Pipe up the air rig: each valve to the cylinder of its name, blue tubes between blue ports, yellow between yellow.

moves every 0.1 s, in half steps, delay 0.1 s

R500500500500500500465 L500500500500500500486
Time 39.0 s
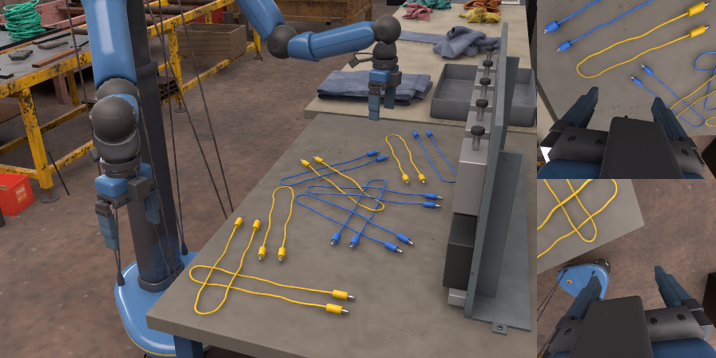C527 R431638470500600500443500418094e413597546 L577638616500600500443500418094e509594656

R501498507499500499500 L497498508
R504494519496502496460 L494496520497500497472
R507488537493504490460 L491494541495498494500
R509482560489504483460 L486490565495498491469
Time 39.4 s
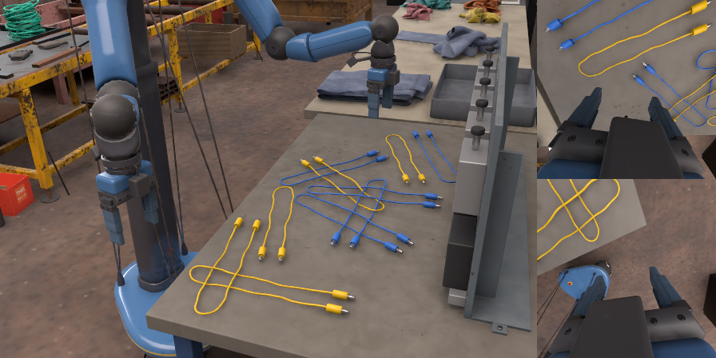C527 R432638473503600498442500418070e412598548 L576638619502600499443500418076e508596658

R511478577485506478461 L482488583493498490500
R514474585482506475500 L480488593492496488484
R515474584481506477500 L478488597492496486500
R514478577484506480500 L478488597492496486486
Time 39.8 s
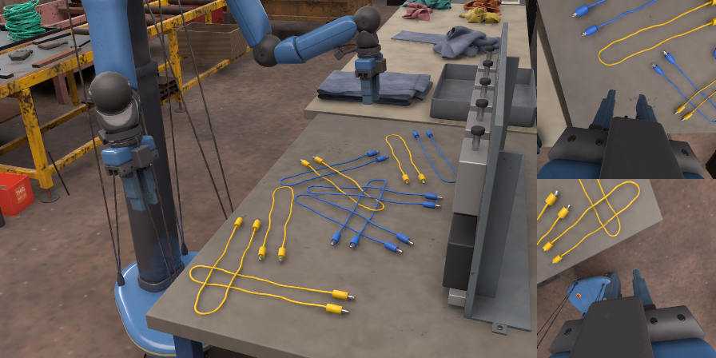C527 R435632490519597485439500421024e408607566 L572635638510599493446500416038e498603668

R511484558489504483500 L478488594492496488500
R507490537492502488500 L480488593493496487500
R504494519497502494500 L480486593493496487500
R503498506 L480486596493496487500
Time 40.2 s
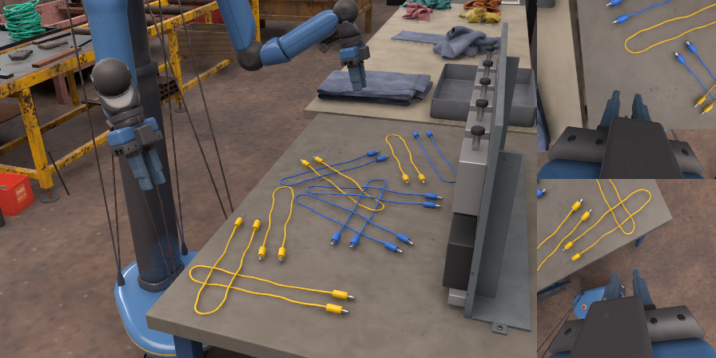C527 R437629501528593476437500423024e404611583 L567632659521597487448500415024e485609679

R500500500500500500500 L481488591493496487500
L482488583495496488500
L485490563495498491500
L491494541497498494500
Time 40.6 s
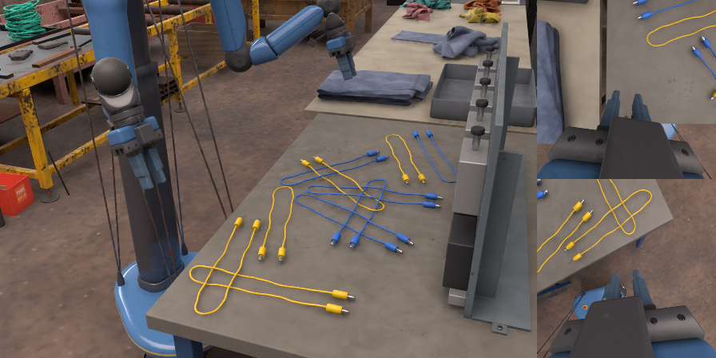C527 R437629501529593476436500423024e403611584 L563629679531594482450500413024e475611684

L496498523
L500500508500500500500
hold
hold
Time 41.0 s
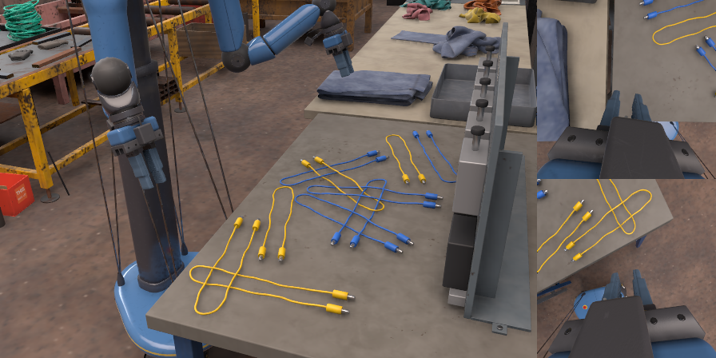C527 R437629501529593476436500423024e403611584 L562629683532593481451500413024e473612685

hold
B502498501
B506494503
B512489507
B518484511
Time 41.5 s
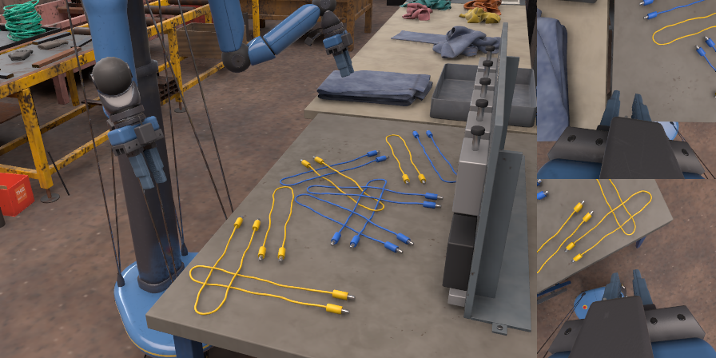C527 R438629501529593476437500423024e404611583 L562629683532593481451500413024e473611684

B523478513
B528474515
B532471518
B535468520
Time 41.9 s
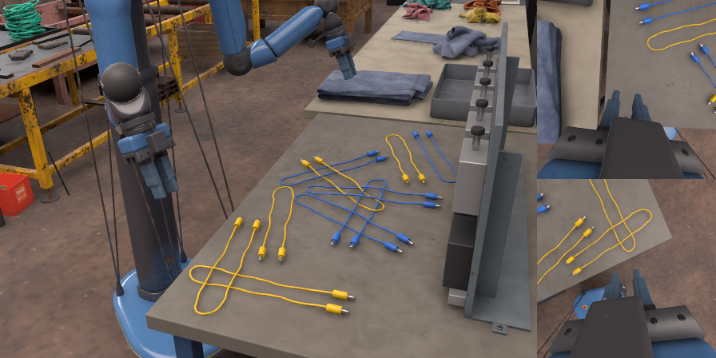C527 R447629488530593477440500420024e410611569 L564629675533593483455500411024e475611673

B536466521
B538466522
B538466522
B537466522
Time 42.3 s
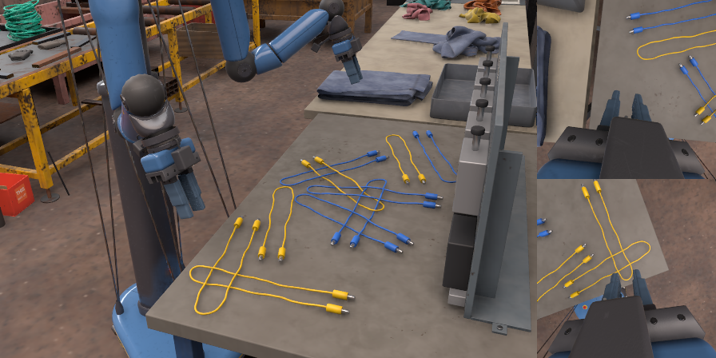C527 R463629469531593479445500416024e420611548 L567629663534593485461500408024e478611655

B535467521
B533470519
B529474516
B525477514
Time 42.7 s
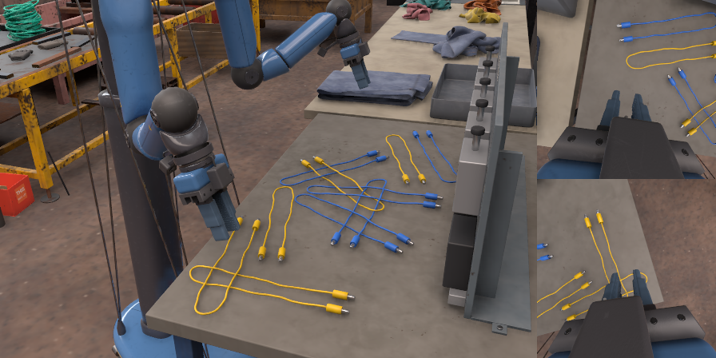C527 R481629449532593482451500413024e435611523 L572629650535593488467500406024e484611635

L500500504499500498500 B520482511
B514487509
B508492505
L496498505
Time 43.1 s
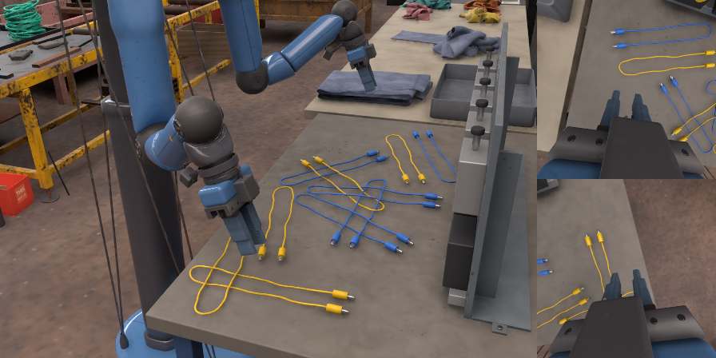C527 R490629441533593483454500411024e440611515 L575629645536593489470500405024e486612629

hold
hold
hold
hold
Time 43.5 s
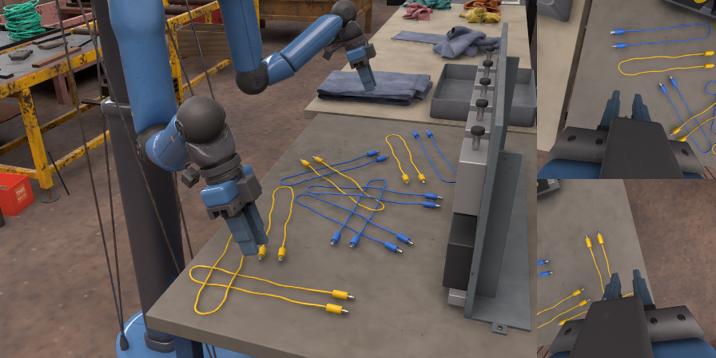C527 R490629441533593483454500411024e440611515 L574629645536593489470500405024e486612628

hold
L501500497
hold
hold
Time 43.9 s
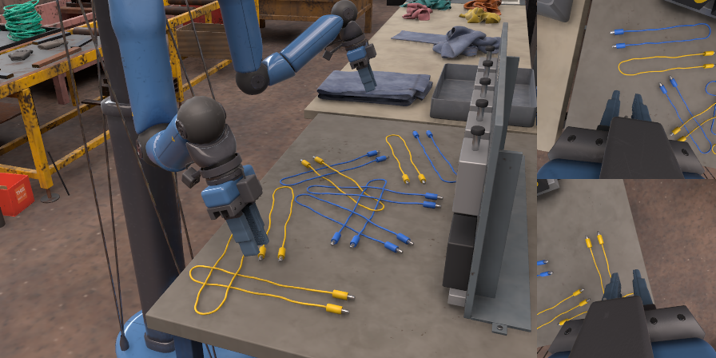C527 R491629441533593483454500411024e440611515 L574629645536593489470500405024e486612628

hold
E507505
E523515
E535524
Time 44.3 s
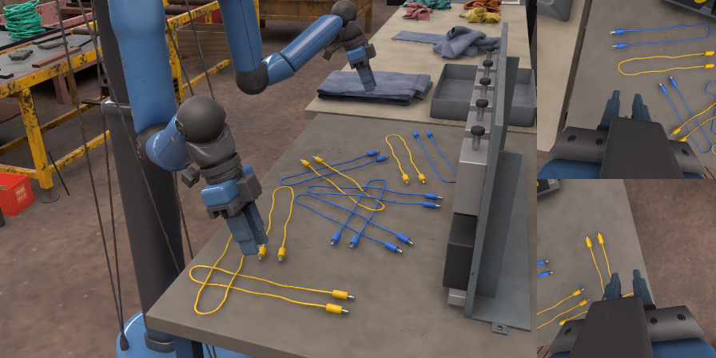C527 R490629441533593483454500411024e440611515 L574629645536593489470500405024e486612628

E533522
hold
hold
hold
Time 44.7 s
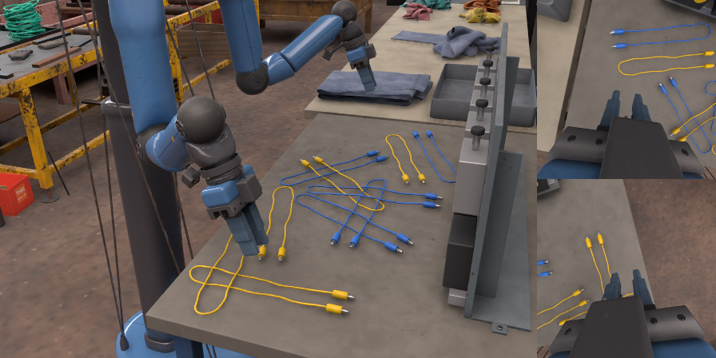C527 R490629441533593483454500411024e440611515 L574629645536593489470500405024e486612628

hold
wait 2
R501500502
R509502507500502500500
R520506518499504498500
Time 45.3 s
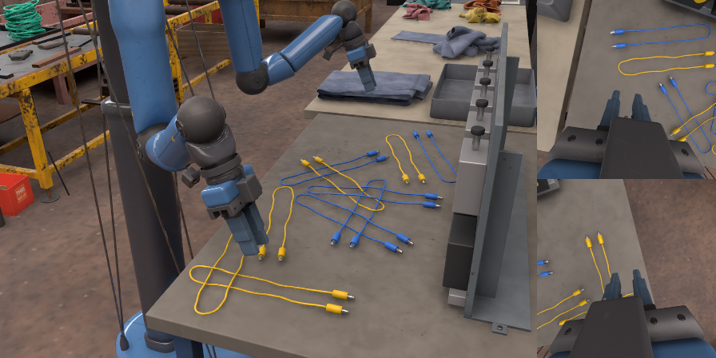C527 R491629441533593483454500411024e440611515 L574629645536593489470500405024e486612628

R537514532499506498500
R553520545499510498500
R565522553498512496500
R572524559498514496500
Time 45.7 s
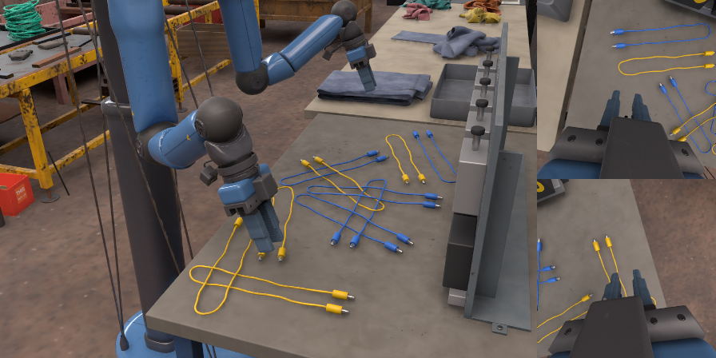C527 R499632447533592481449500414024e439612519 L574629645536593489470500405024e486612628

R573526561498514496500
R572526559496514495500
R573526561496514495500
R573526561498512496500
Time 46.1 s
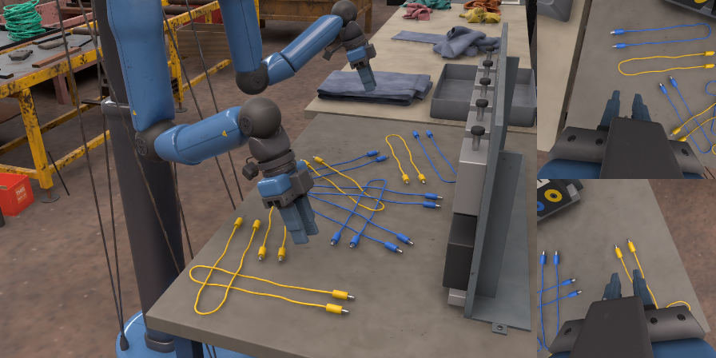C527 R517639462533591474439499421024e437612523 L574629645536593489470500405024e486612628

R574524560498512496500
R574524560498514496500
R574526558498514496500
R572526559498512496500
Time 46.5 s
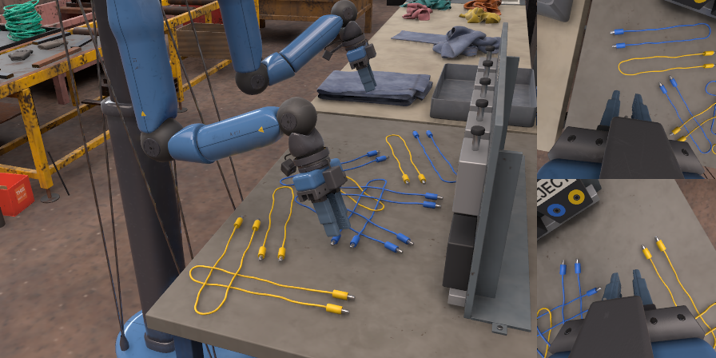C527 R531644474532590469432499427024e441612522 L574629645536593489470500405024e486612628

R572524559498512496500
R572524559498514496500
R573524561498514496500
R570524560497514497500
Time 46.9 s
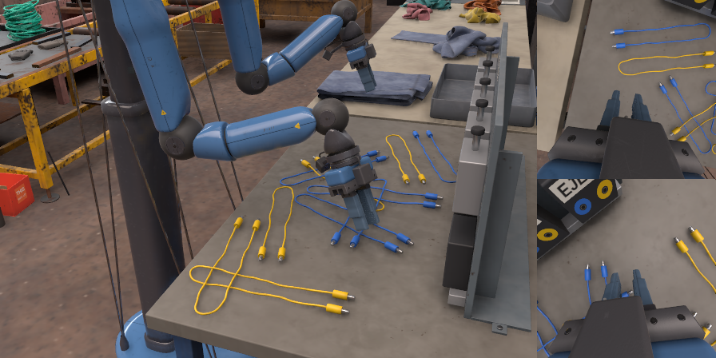C527 R548650488531588464425500434024e452611522 L574629645536593489470500405024e486612628

R566522555497512497500
R557520550498510496500
R540514535499508498500
R525508520
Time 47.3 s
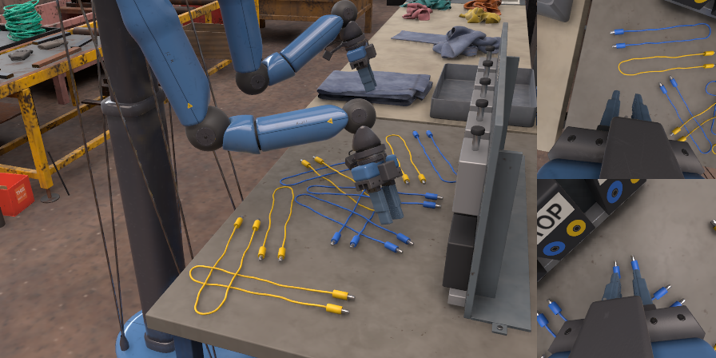C527 R563655500528587459418500442024e466607524 L574629645536593489470500405024e486612628

R511504511
R502500504
hold
hold
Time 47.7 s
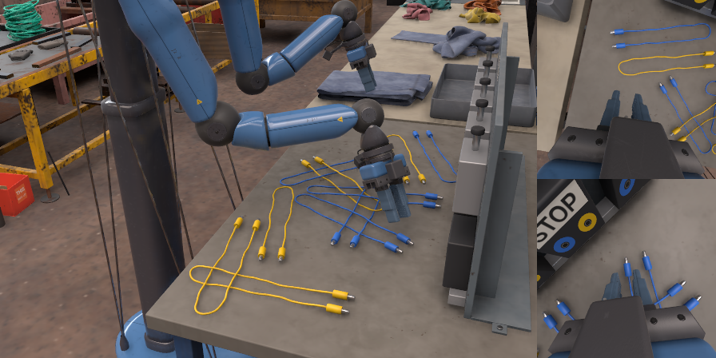C527 R566656503528587459418500443024e470605525 L574629645536593489470500405024e486612628

R501508497500502500500
R502516495
R503526492503502501500
R504534490
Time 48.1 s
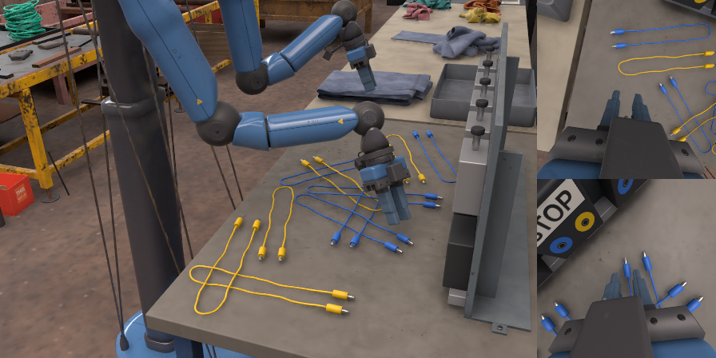C527 R566658503528587458417500444024e470605525 L574629645536593489470500405024e486612628

R505532491
R504526494
R503518497502502499500
R501512497502502499476
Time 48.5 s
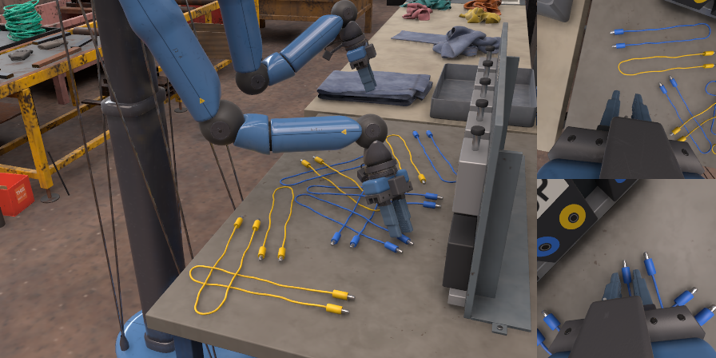C527 R567666501527587459417500445024e472604524 L574629645536593489470500405024e486612628

R499504498500500500500
hold
R500500500
hold
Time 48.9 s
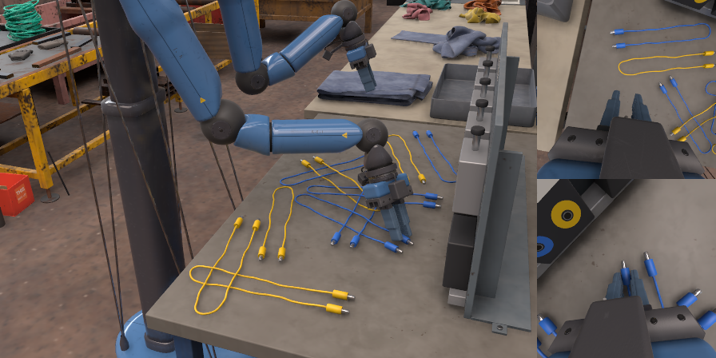C527 R567666500527587460416500445015e472604524 L574629645536593489470500405024e486612628

hold
R500498500
R499492503
R497484503500498500500
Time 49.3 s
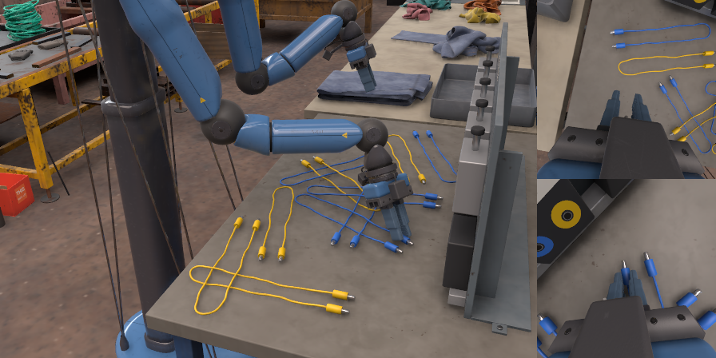C527 R567666500527587460416500445013e472604524 L574629645536593489470500405024e486612628

R499474507500494500500
R505464511500486500500
R513464516500474500500
R520468518498462501500
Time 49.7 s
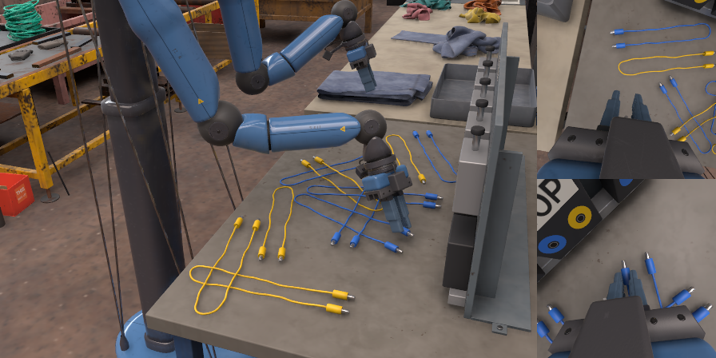C527 R568661502529587461420500441013e471605525 L574629645536593489470500405024e486612628

R527472519497452499500
R534474519499448498500
R539480512499454498500
R544482506499464498500
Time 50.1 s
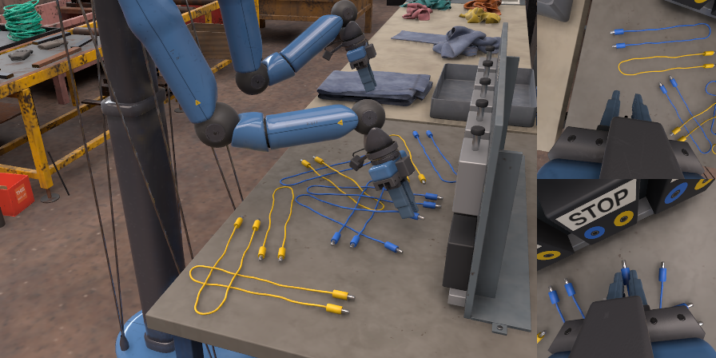C527 R573655506541587472444500417013e470605524 L574629645536593489470500405024e486612628

R540488499500478500500
R538494493500488500500
R529498492
R517500493
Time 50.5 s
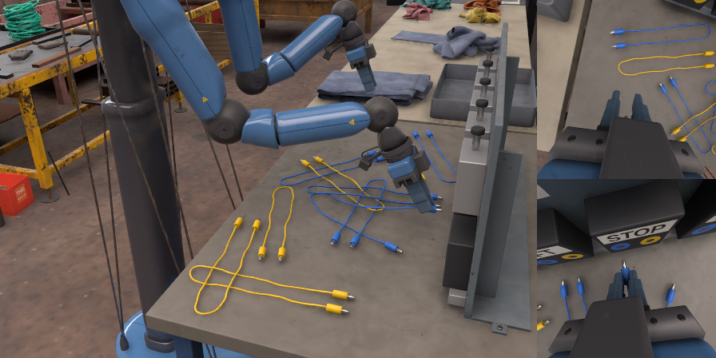C527 R583652506546587481462500408013e476603522 L574629645536593489470500405024e486612628

R507498495
hold
hold
hold
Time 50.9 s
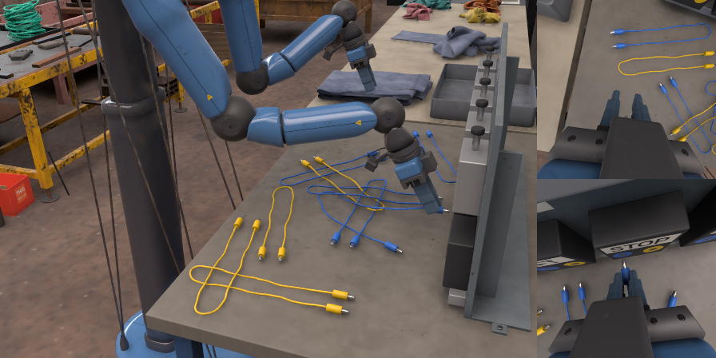C527 R585652505546587481462500408013e478601522 L574629645536593489470500405024e486612628

R504500498501500502500
R509500496
R511498495501500502500
R508500494
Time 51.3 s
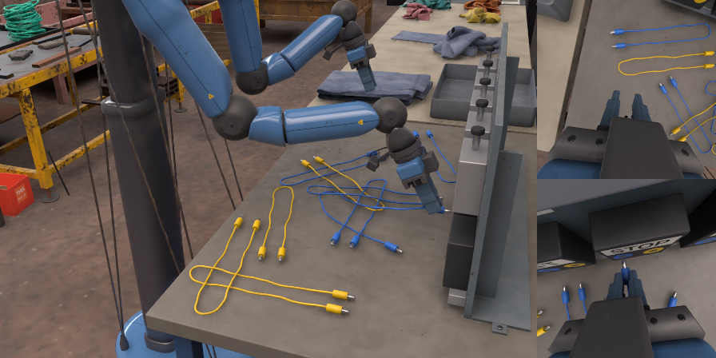C527 R586652505545587481462500408013e480601521 L574629645536593489470500405024e486612628

R508498494
R511498495
R513500495
R517498493
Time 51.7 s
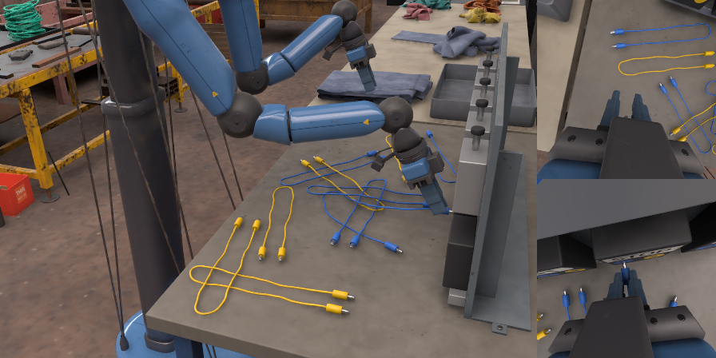C527 R588652504545588482462500407013e482599521 L574629645536593489470500405024e486612628

R520498492
R524498490
R528500489
R526500489
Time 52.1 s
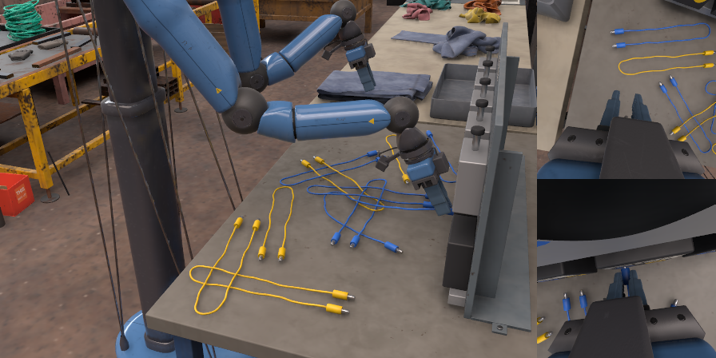C527 R591652503543588482462499408013e487596520 L574629645536593489470500405024e486611628

R527498487
R525498488
R518498491
R508498494
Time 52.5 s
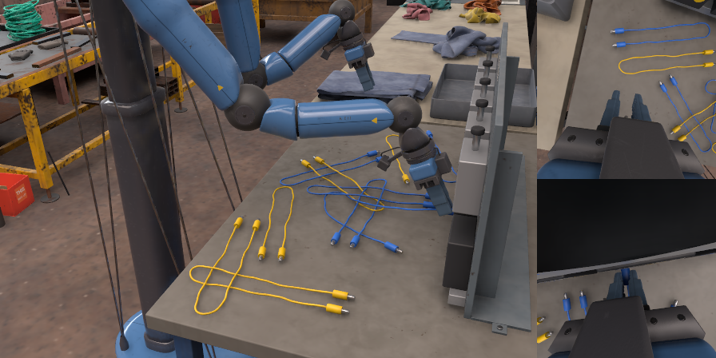C527 R591652503542589482462500407013e487596520 L573629645536592489470500405024e486612628

R504498498
R498498501
R498498501
hold
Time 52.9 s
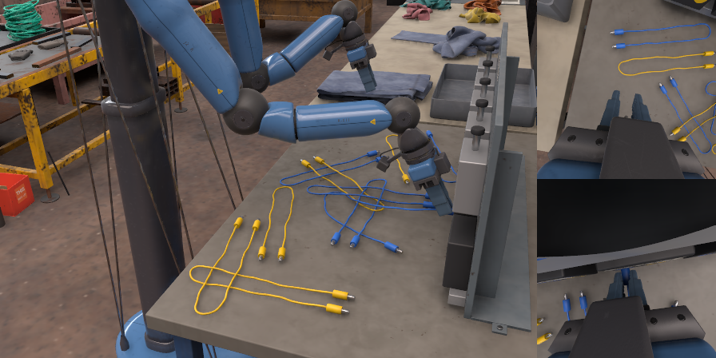C527 R591652503544588482462500407013e485597520 L575629645536593489470500405024e486612628

hold
R498498501500500500511
hold
hold
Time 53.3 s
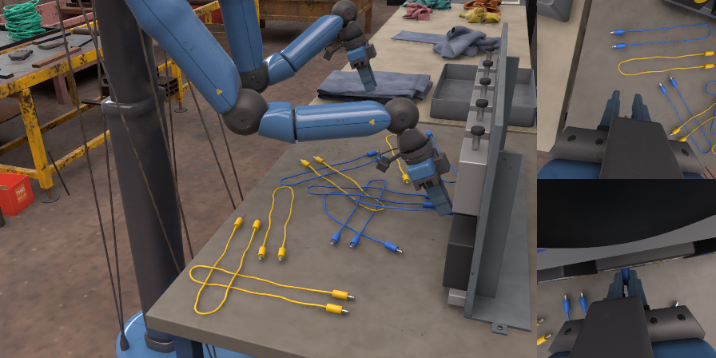C527 R591652503545588481462500407013e485597520 L574629645536593489470500405024e486612628

hold
hold
hold
R496498502
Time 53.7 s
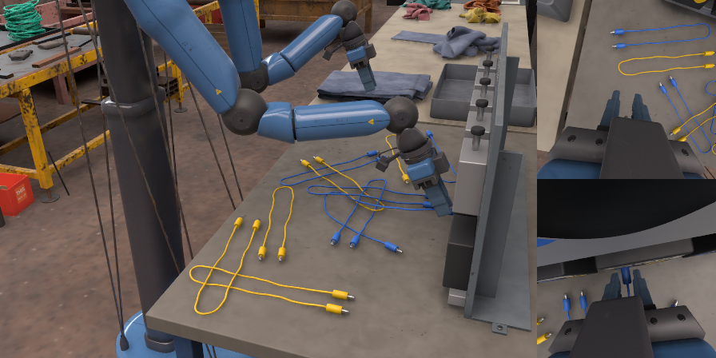C527 R590652503545588481462500407024e484598520 L574629645536593489470500405024e486612628

R491496504
R479490506500502500500
R466482507501504497500
R451482503499510498500
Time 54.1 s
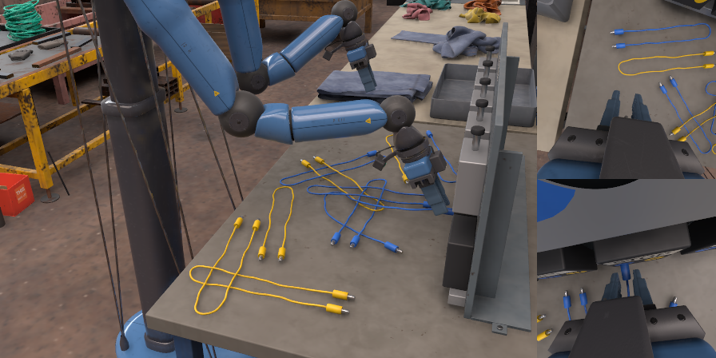C527 R588651504544588481462500408024e482599521 L574629645536593489470500405024e486612628

R439486493500520500500
R430498481500528500500
R423514471500536500500
R424526468499540498500
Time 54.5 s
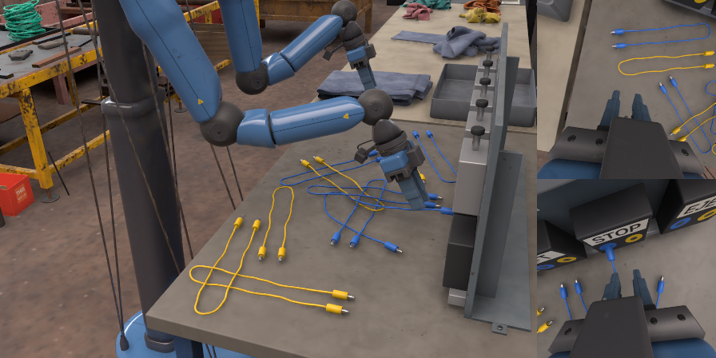C527 R575648503542587475449500414024e471605522 L574629645536593489470500405024e486612628

R432534472497536499500
R448530478498528501500
R466520486500520500500
R482512492500512500500
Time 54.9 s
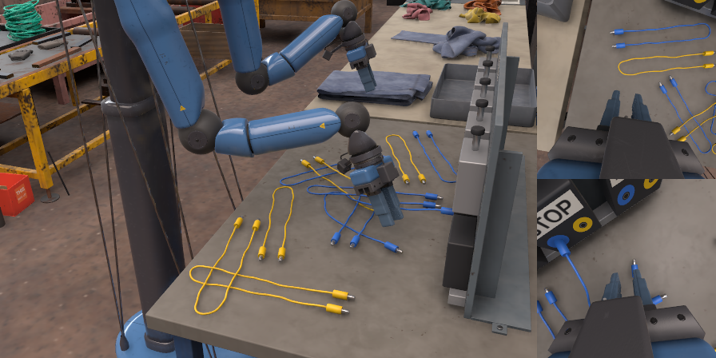C527 R559655496534587464427500432024e459609523 L574629645536593489470500405024e486612628

R492506497
hold
hold
hold
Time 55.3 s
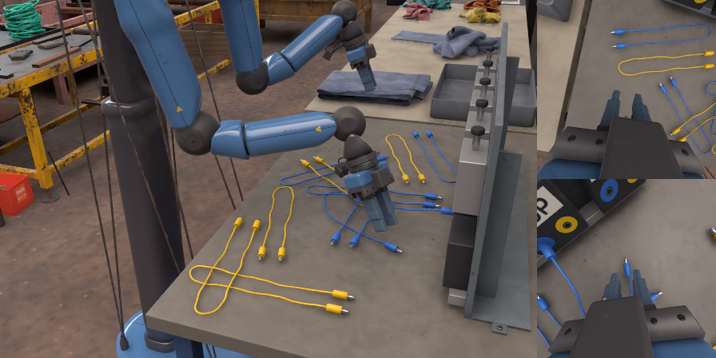C527 R557656495533587462424500435024e459609523 L574629645536593489470500405024e486612628

R501506497
R502516495
R506526493503500501500
R506534493
